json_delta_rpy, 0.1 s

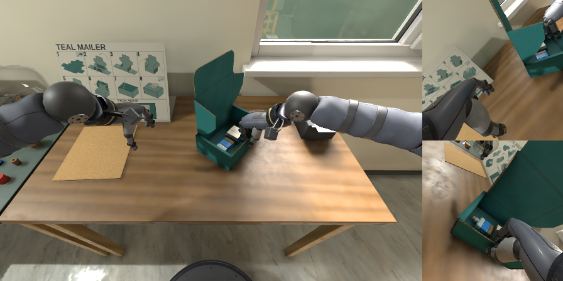R 524 -123 842, 0 0 -100, 64 77 0, 0, tips 15 38 125, 21 53 127, 4 54 126, -13 56 121, -28 54 109. L 489 204 918, 3 -1 -100, -96 26 -3, 76, tips 15 -1 124, 23 -93 125, 6 -92 125, -10 -40 66, -21 -39 59. Base. Head 0 49. Camera 128 0 1302, 66 0 -75, 0 -100 0

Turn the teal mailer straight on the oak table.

{"right": {"position": {"x": -2.1, "y": 2.5, "z": 0.3}, "rotation": {"roll": 0.0, "pitch": 0.0, "yaw": -1.3}, "thumb": {"thumb_x": 0.8, "thumb_y": 7.8, "thumb_z": -2.9}, "index": {"index_x": -1.0, "index_y": -3.4, "index_z": -0.8}, "middle": {"middle_x": 0.0, "middle_y": -1.3, "middle_z": 0.0}, "little": {"little_x": -0.3, "little_y": -1.4, "little_z": 0.2}}, "left": {"grip": 0.80}}
